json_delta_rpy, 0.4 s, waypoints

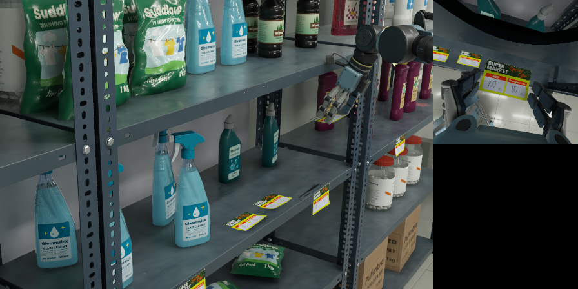R 745 276 1096, 30 29 -91, 72 -69 2, 107. Camera -942 878 1571, 94 -14 -31, -14 -99 2

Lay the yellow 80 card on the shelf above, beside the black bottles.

{"arm": {"position": {"x": -22.0, "y": -50.7, "z": 142.4}, "grip": 0.86}}
